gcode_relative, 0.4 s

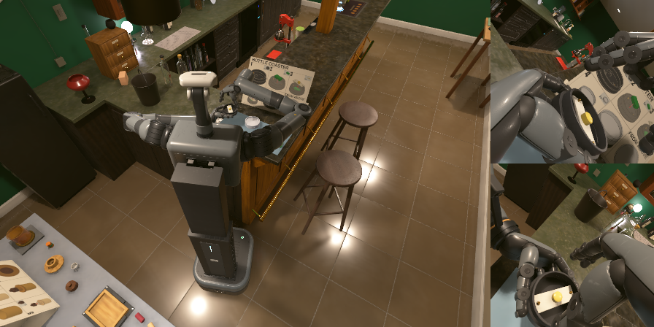R 548 8 167, 0 0 -100, 42 91 0, 96, tips 17 -11 122, 29 104 124, 6 105 125, -13 40 67. L 552 12 96, 32 -95 0, -94 -31 11, 60, tips 17 6 124, 28 -96 125, 6 -45 64, -14 -43 56. Base. Camera -642 -262 1131, 61 9 -78, 14 -99 0

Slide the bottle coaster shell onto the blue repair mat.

T1 G91 G1 X0.7 Y-2.1 Z-17.3 A0.4 B-1.1 C0.0 S96.0
T2 G91 G1 X0.0 Y0.0 Z0.0 A0.0 B0.0 C0.0 S45.2
T2 M100 (thumb) -1.1 0.7 0.6
